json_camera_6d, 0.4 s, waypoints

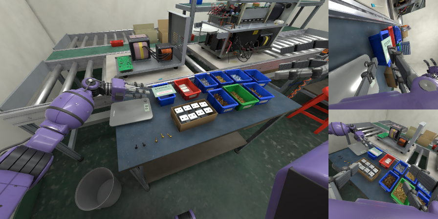R 355 -135 349, -68 -10 73, 64 -56 52, 128. L -114 -94 623, 89 3 46, 35 -70 -63, 36. Camera 471, 0 -68 -74
{"right": {"position": [0.355, -0.135, 0.349], "rotation": [-0.354, -0.823, -0.444, 0.643, -0.559, 0.524], "gripper": 0.128}, "left": {"position": [-0.114, -0.094, 0.623], "rotation": [-0.302, -0.717, 0.628, 0.347, -0.697, -0.628], "gripper": 0.036}}

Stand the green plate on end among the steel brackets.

{"right": {"position": [0.355, -0.135, 0.349], "rotation": [-0.353, -0.823, -0.445, 0.643, -0.559, 0.523], "gripper": 0.128}, "left": {"position": [-0.109, -0.089, 0.631], "rotation": [-0.330, -0.693, 0.641, 0.322, -0.721, -0.613], "gripper": 0.036}}
